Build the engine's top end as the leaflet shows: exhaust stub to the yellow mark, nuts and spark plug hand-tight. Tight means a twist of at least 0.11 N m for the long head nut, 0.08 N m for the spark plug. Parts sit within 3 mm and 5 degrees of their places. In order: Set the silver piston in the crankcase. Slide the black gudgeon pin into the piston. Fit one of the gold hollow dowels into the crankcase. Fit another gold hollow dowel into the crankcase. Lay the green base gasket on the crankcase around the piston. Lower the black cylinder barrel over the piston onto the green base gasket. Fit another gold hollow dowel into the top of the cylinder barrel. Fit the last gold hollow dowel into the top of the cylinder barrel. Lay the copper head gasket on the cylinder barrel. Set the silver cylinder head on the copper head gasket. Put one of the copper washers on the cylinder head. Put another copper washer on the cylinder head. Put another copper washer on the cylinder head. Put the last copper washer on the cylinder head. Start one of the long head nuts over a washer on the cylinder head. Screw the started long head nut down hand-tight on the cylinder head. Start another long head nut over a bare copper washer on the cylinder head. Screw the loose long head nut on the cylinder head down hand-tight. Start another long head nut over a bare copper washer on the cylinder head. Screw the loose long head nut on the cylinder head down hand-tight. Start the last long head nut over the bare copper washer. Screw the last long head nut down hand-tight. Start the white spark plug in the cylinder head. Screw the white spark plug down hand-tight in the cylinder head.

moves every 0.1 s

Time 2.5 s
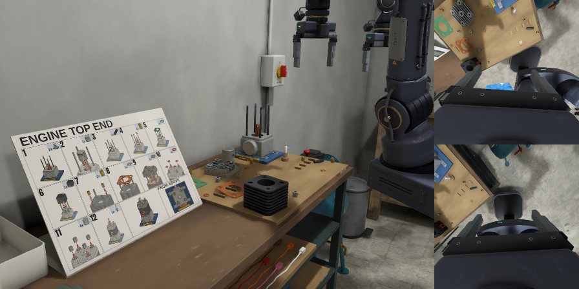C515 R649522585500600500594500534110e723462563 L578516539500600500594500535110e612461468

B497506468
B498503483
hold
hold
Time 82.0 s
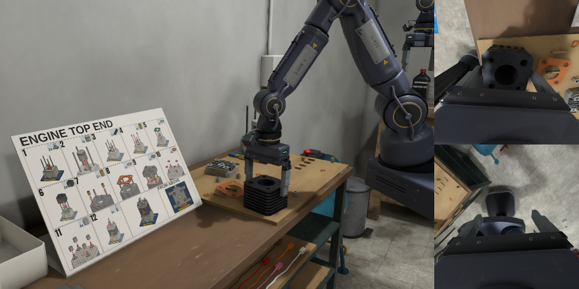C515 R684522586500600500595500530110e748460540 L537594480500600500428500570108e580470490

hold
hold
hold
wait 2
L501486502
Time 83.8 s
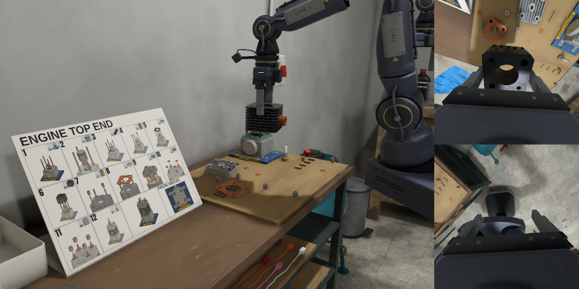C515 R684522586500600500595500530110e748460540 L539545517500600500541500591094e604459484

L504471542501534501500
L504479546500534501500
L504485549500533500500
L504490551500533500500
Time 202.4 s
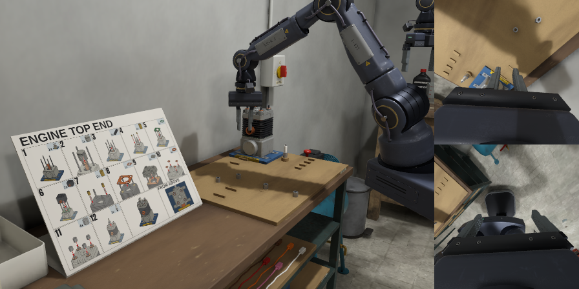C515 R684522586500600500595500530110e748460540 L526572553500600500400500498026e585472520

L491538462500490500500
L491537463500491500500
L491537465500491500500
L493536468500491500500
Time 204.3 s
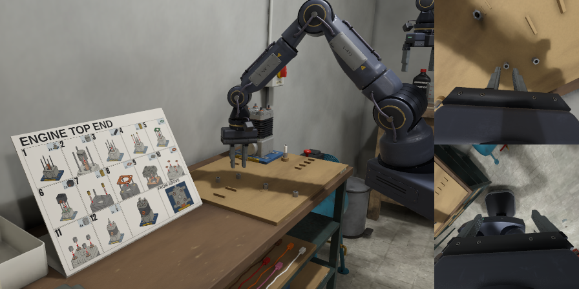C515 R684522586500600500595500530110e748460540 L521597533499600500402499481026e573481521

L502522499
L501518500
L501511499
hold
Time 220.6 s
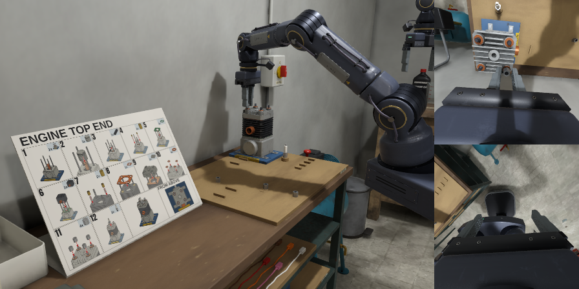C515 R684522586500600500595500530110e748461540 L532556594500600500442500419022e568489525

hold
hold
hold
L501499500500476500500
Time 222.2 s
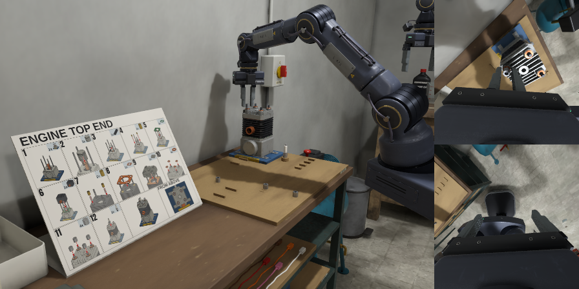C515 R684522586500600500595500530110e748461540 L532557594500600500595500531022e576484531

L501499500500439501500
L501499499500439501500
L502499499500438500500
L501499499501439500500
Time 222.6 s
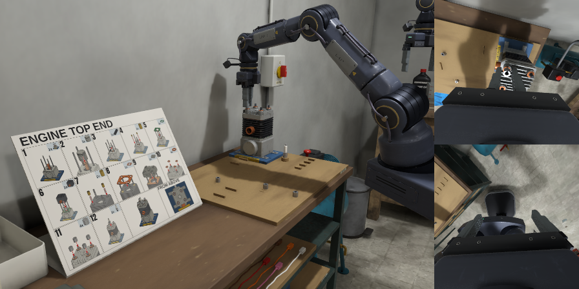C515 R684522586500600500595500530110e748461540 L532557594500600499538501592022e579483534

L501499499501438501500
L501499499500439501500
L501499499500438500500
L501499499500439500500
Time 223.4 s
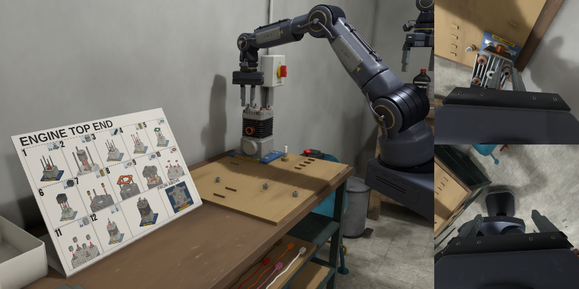C515 R684522586500600500595500530110e748461540 L532557594500600499403500523022e586482540

L501499499501485500500
hold
L501500499500500500500
hold
hold
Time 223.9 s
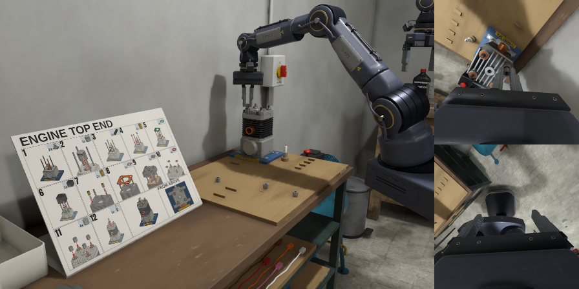C515 R684522586500600500595500530110e748460540 L532557595500600500400500510013e586482540

hold
L501500499500525500500
L501500499500549500500
L501500499500561500500
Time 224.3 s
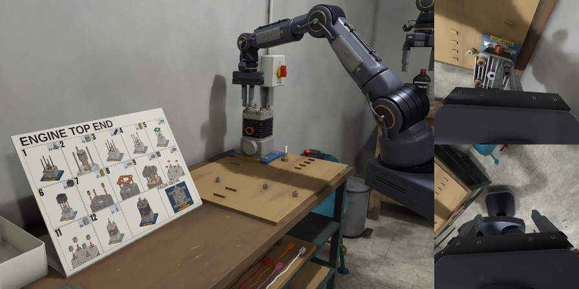C515 R684522586500600500595500530110e748461540 L532557595499600500414500551013e585482539

L501499499500563500500
L501499499499563499500
L501499499499562499500
L501499499500562500500
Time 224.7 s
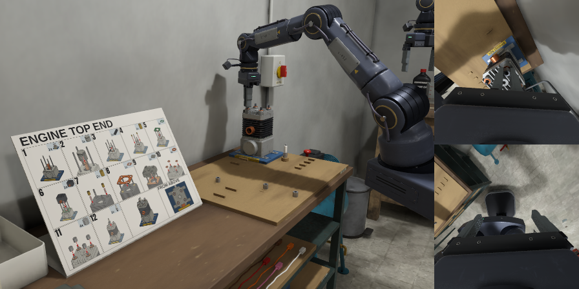C515 R684522586500600500595500530110e748461540 L532557594500600500485500599013e582483536

L501499499500563500500
L501499499500562499500
L501499499500563499500
L501499499500563499500e489505493
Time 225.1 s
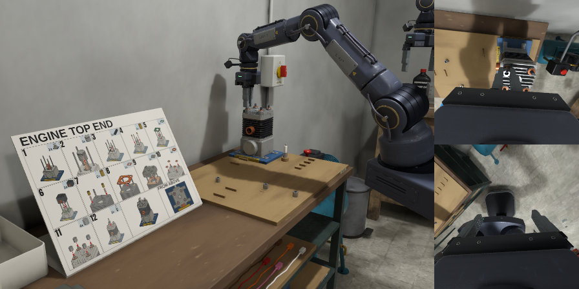C515 R684522586500600500595500530110e748461540 L532557594500600500568500574013e579483533

L501499499500564500500
L501499499500562500500
L501499500500562500500
L501499500500563500500
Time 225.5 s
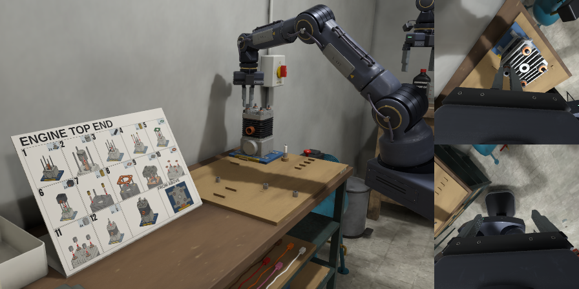C515 R684522586500600500595500530110e748461540 L532557594500600500600500494013e575484530

L501499500499562500500
L501499500499562500500
L501499499500562499500
L501499499500562499500
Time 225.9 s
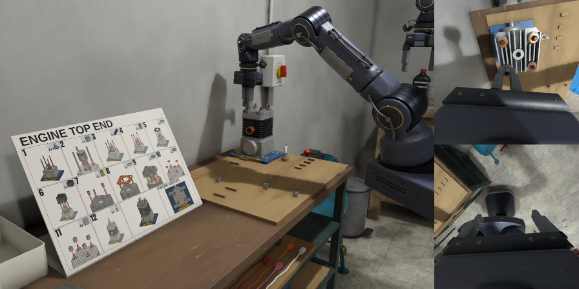C515 R684522586500600500595500530110e748461540 L531557594500600500558500419013e572486528

L501499499500562499500
L502499499500562500500
L502499499500562500500
L502499499500562499500
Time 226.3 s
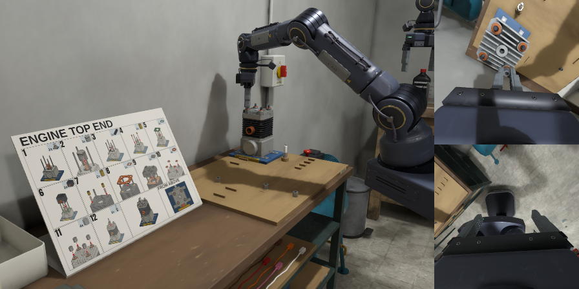C515 R684522586500600500595500530110e748461540 L531557594499600500474500403013e570488526

L502499499500559499510
L501499499500538500509
L501499499500516500500
hold
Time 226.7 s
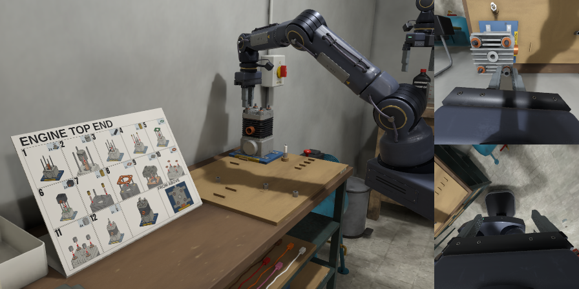C515 R684522586500600500595500530110e748461540 L532557594500600500435500424022e568489525

L501499499
hold
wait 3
L501499499500476500500
L501499499500452500500
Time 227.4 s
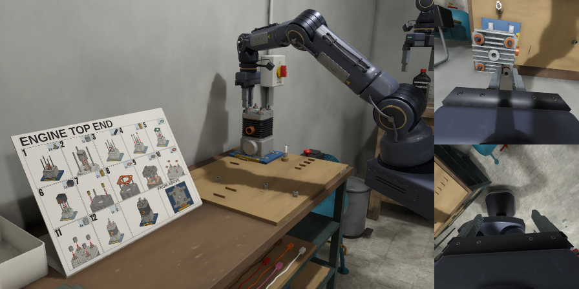C515 R684522586500600500595500530110e748461540 L531557594500600500452500412022e568489526

L501498500500440500500e504498504
L501498500500438501500
L501499499500438501500
L502499499500439501500
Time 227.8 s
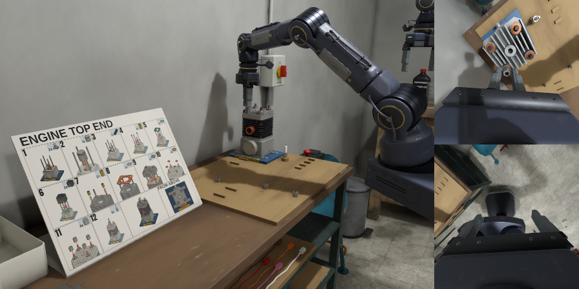C515 R684522586500600500595500530110e748460540 L531557594500600500536500407022e571487527

L502499499500439500500
L501499499500437500500
L500499499500438500500
L501499499500440501500
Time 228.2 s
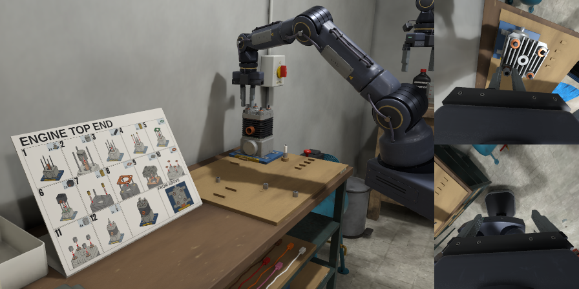C515 R684522586500600500595500530110e748460540 L531557594500600499595500469022e573486530

L501499499500439501500
L502499499500439501500
L501499499501438500500
L501499499501439500500
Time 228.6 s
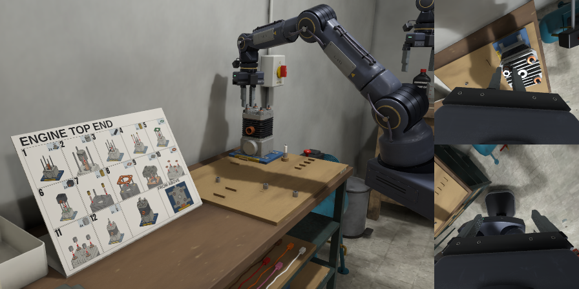C515 R684522586500600500595500530110e748460540 L532557594500600500585500552022e577484532

L501499499500438501500
L501499500500438501500
L501499499500439500500
L501499499500439500500
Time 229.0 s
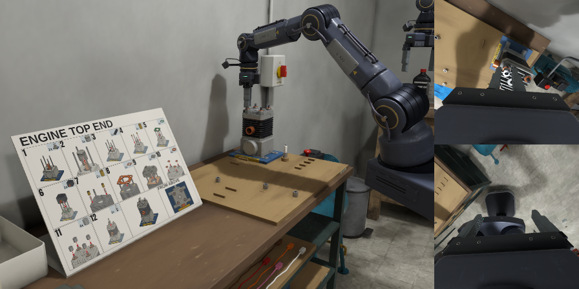C515 R684522586500600500595500530110e748460540 L532557594500600499515501599022e580483534

L501499499500438500500
L501499499500438501500
L501499499501439501500e505499504
L501499499501439501500
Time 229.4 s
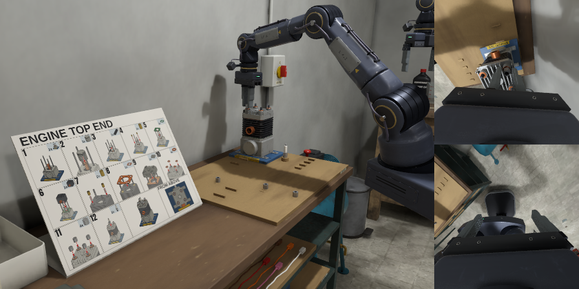C515 R684522586500600500595500530110e748461540 L532557594500600500433500575022e583482537

L501499499500438500500
L501499499500443500478
L501500499500463500500
hold
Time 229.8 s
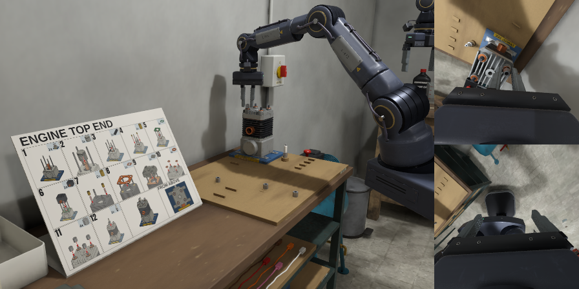C515 R684522586500600500595500530110e748461540 L532557594500600500402500519015e585482539

L501500499500498500500
hold
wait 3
L501499499500524500500
L501499499500548500500
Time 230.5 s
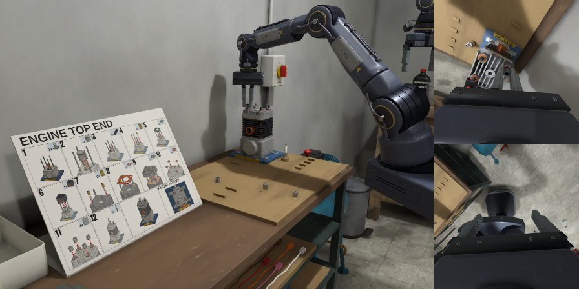C515 R684522586500600500595500530110e748461540 L532557594500600500404500530013e585482539

L501499499500559500500
L501499499500560500500
L501499499500561500500
L502499499500559499500
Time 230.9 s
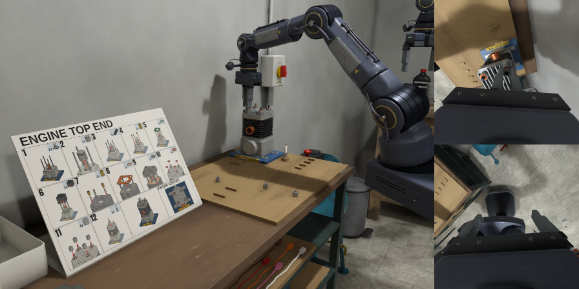C515 R684522586500600500595500530110e748461540 L531557594499600500458500591013e582482536

L502499499500561499500
L502499499500560499500
L502499499499560499500
L502499499499560499500
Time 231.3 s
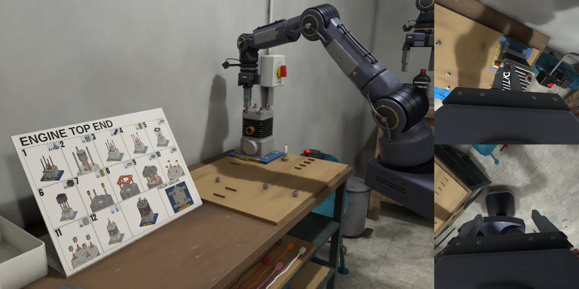C515 R684522586500600500595500530110e748461540 L531557594500600500543500591013e579483533

L502499499499560500500
L501499499500560500500
L501499499500561500500
L501499499499560500500
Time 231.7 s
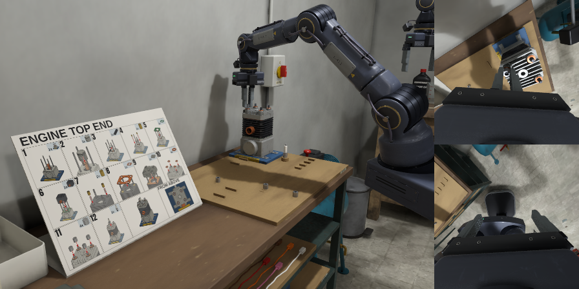C515 R684522586500600500595500530110e748461540 L532557595500600500596500527013e576484531

L501499499499560500500
L501499499499560500500
L501499499500559499500
L501499499500561499500
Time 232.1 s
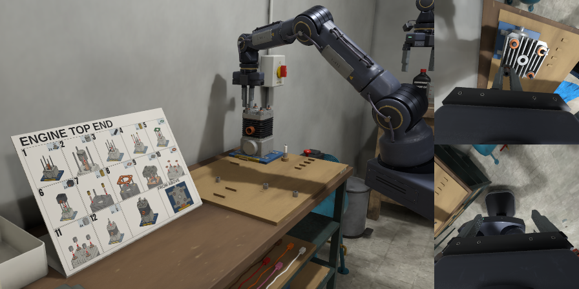C515 R684522586500600500595500530110e748461540 L532557595500600500584500446013e573486529

L501499499500562500500
L501499499500560500500
L501499499500560500500
L501498499500561500500e490507495
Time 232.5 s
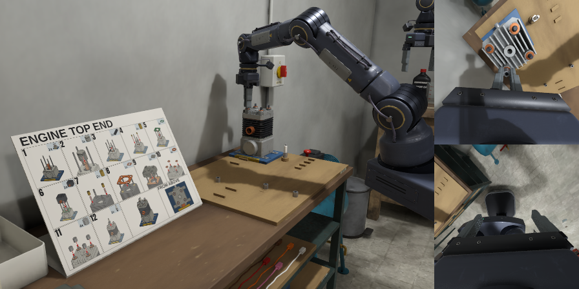C515 R684522586500600500595500530110e748461540 L532557594500600500514500401013e571487527

L501498499500561500500
L501498499500557500510
L501498499500537500509
hold
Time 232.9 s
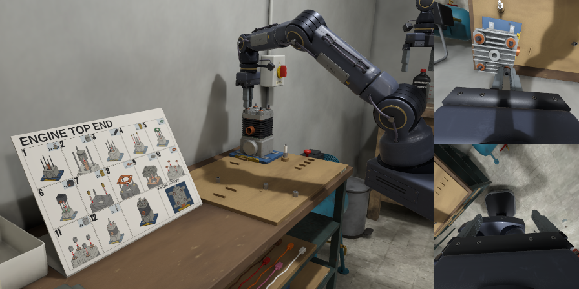C515 R684522586500600500595500530110e748461540 L532557594499600500443500418014e568489525

hold
hold
L501500500
hold
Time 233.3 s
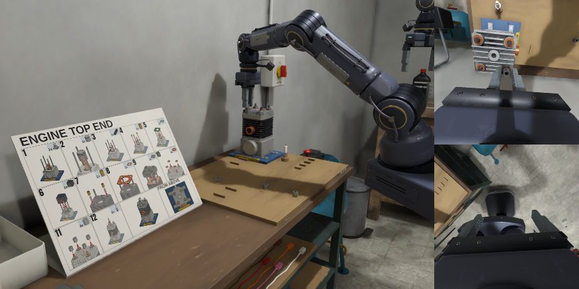C515 R684522586500600500595500530110e748461540 L532557594499600500442500418022e568489525

hold
hold
L501499499500476500500
L501499499500452500500
L501499499500439500500
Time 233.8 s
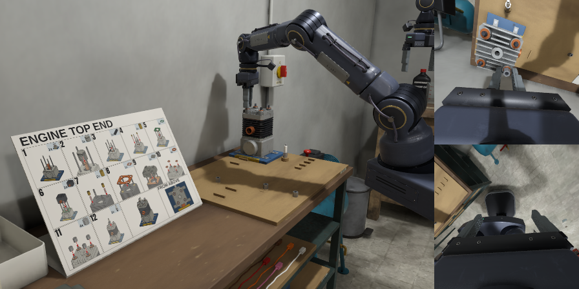C515 R684522586500600500595500530110e748461540 L531557594500600500470500405022e569489526

L501499499500438500500
L501499499500439501500
L501498499500439501500
L501498499500439500500
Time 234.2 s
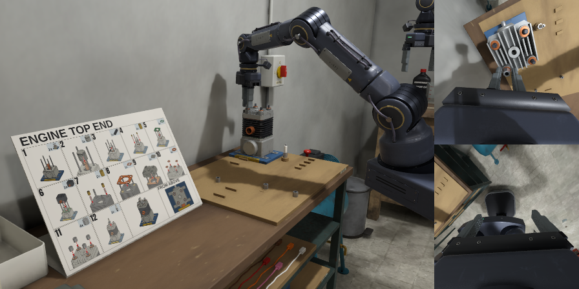C515 R684522586500600500595500530110e748461540 L532557594500600499554500416022e572487528

L501499499500439500500
L501500499500438501500
L501499499500438501500
L502498499501438500500
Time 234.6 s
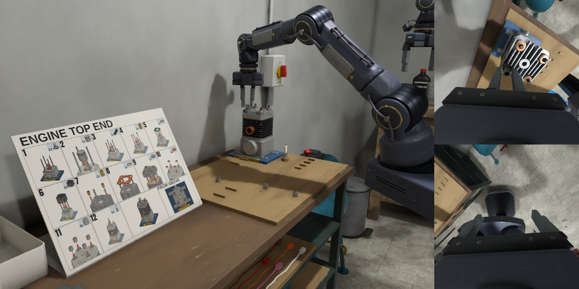C515 R684522586500600500595500530110e748461540 L532557594500600499599500488022e575485530

L501499499501439500500
L501500499500439501500
L501499499500439501500
L501499499500439500500
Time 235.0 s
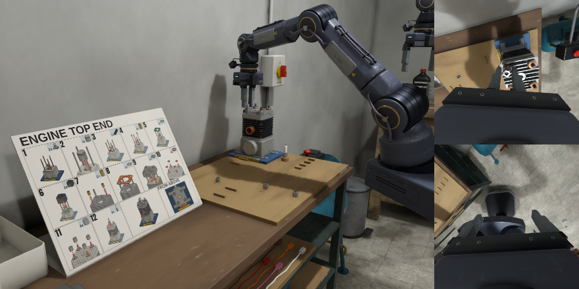C515 R684522586500600500595500530110e748461540 L532557594499600500574501567022e578483533

L501499499500438500500
L501499499500439500500
L501499499500439500500e505499504
L501499499501438501500
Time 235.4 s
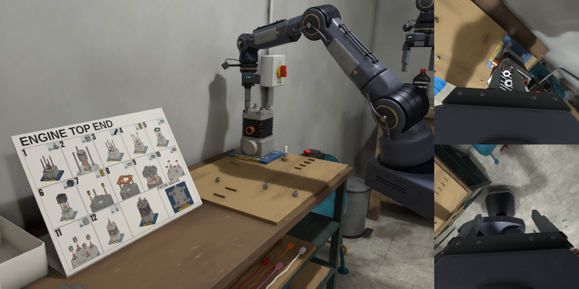C515 R684522586500600500595500530110e748460540 L532557594500600500495501600022e581483535

L501499499500439501500
L501499499500439500500
L501499499500439500500
L501499499500438501500
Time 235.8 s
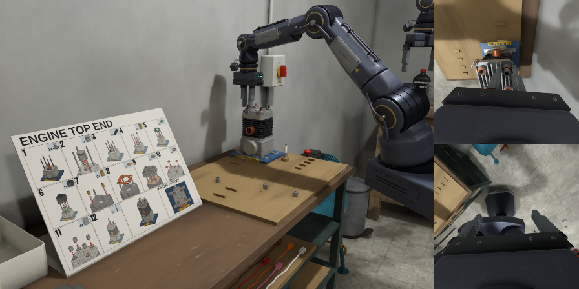C515 R684522586500600500595500530110e748460540 L532557594500600499421501561022e583482538

L501499499500442501478
L501499499500462501500
L501500499500485500500
hold
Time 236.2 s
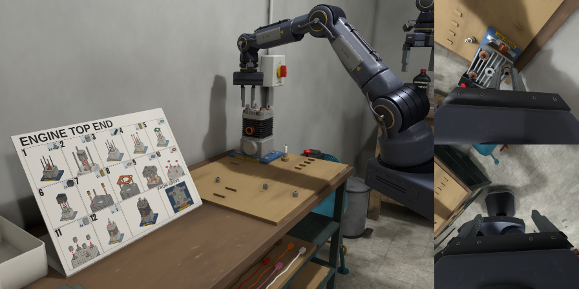C515 R684522586500600500595500530110e748460540 L532557594500600499400500510022e586482540

hold
hold
hold
hold
L501499499500524500500
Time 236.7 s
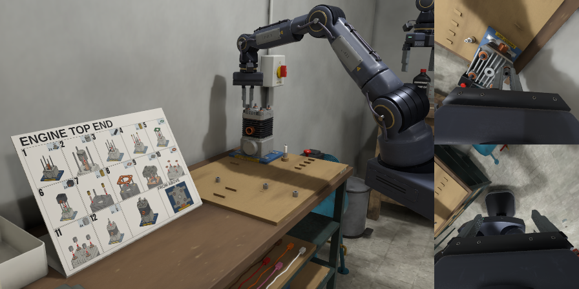C515 R684522586500600500595500530110e748460540 L532557594500600499401500512013e586482540

L501499499500548500500
L501499499500561500500
L501499499500561499500
L501499499500561499500
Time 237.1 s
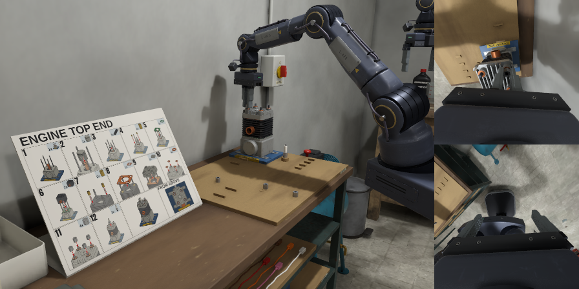C515 R684522586500600500595500530110e748460540 L532557594499600499443500582013e583482537

L501499499500561499500
L501499499500561499500
L501499499500561499500
L501498499500561499500
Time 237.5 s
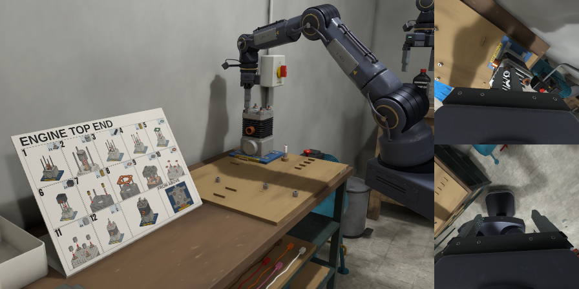C515 R684522586500600500595500530110e748460540 L531557594500600500527500596013e580483534

L501498499500562499500
L501498499499561500500
L501498499500561500500
L501498499500561500500
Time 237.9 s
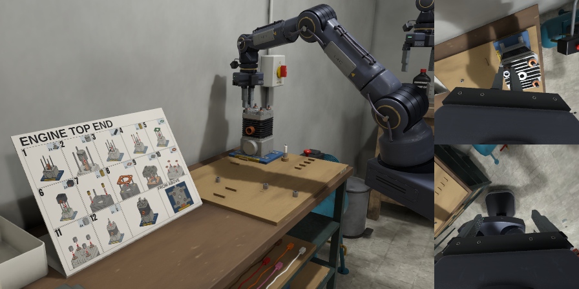C515 R684522586500600500595500530110e748460540 L532557594500600500591500541013e577484532

L501498499499561500500
L501498499499561500500
L501498499500559500500
L501498499500547500500
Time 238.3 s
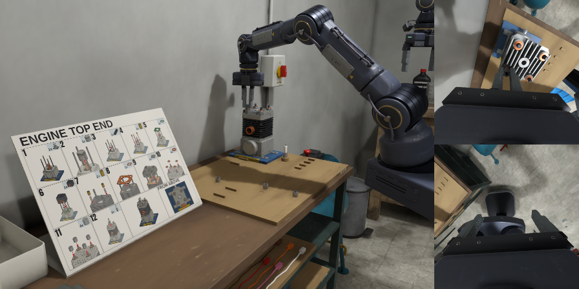C515 R684522586500600500595500530110e748460540 L532557594499600500592500460013e574485530

L501498499500534500500
L501498499500526500500e494505498
L501498499500524500500
L501498499500524499500
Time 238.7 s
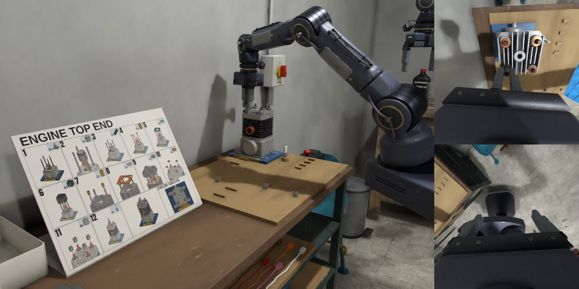C515 R684522586500600500595500530110e748461540 L532557594499600500570500429013e572486528

L501498499500524499500
L501498499500525500500
L501498499500524500500
L501498499500518500500
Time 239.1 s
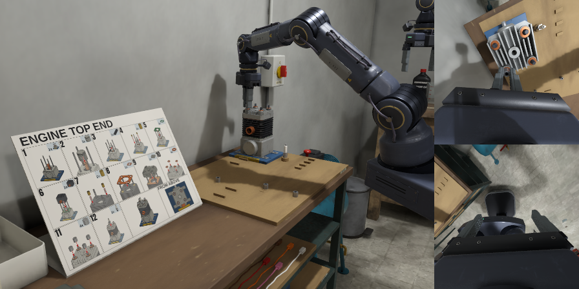C515 R684522586500600500595500530110e748461540 L532557594500600500543500410013e571487527

L501498499500512500500
L501499499500497500500
hold
hold
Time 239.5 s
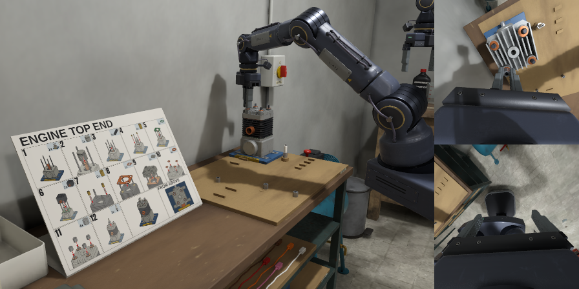C515 R684522586500600500595500530110e748461540 L532557594500600500543500410013e571487527

hold
hold
L501499499500508500500
L501499499500516500500
L501499499500522500500
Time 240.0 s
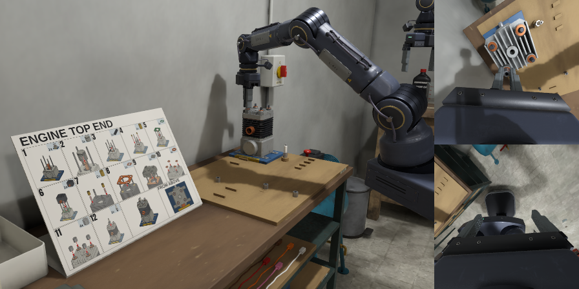C515 R684522586500600500595500530110e748461540 L532557594500600500533500406013e571487527

L501499499500521500500
L501499499500514500500
hold
L501499499500502500500
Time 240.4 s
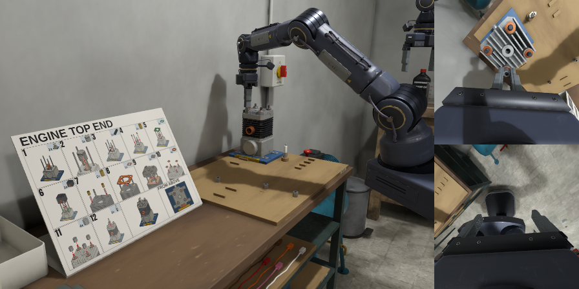C515 R684522586500600500595500530110e748461540 L532557594500600500515500401013e570488527

hold
L501499499500501500513
hold
hold
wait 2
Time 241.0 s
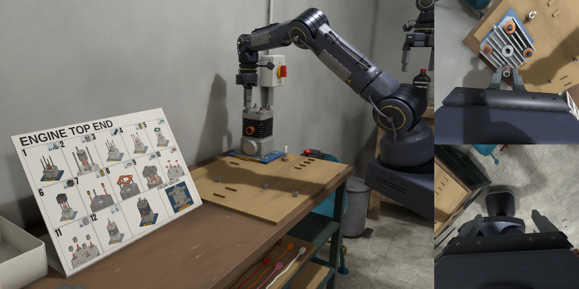C515 R684522586500600500595500530110e748461540 L532558594500600500514500401026e570488527

hold
hold
hold
L501486498
L500473496500499500500
